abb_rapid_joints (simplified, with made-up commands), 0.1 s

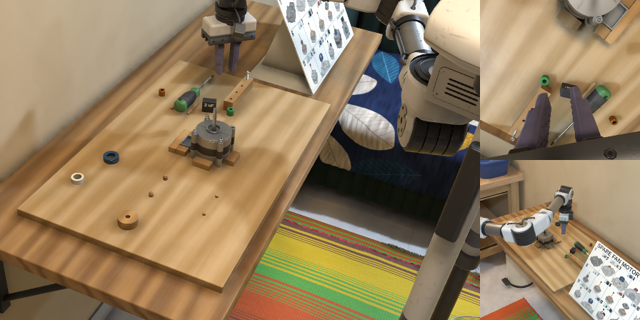R joints 57 101 -83 101 -77 95 71, 740 -45 170, 0 0 -100, 44 90 0, 23. Torso joints 621. Base. Camera -33 1008 898, 44 -66 -60, -79 -61 9
MoveAbsJ [56.6,101.4,-82.9,100.6,-77.4,94.7,71.5], v10, fine, tool0;
g_MoveTo 22.7;
Set_torso [620.5];
Set_base [0.0,0.0,0.0];

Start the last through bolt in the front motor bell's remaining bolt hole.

MoveAbsJ [59.1,99.0,-83.0,96.4,-80.6,96.1,39.0], v300, fine, tool0;
Set_base [0.1,0.1,0.0];
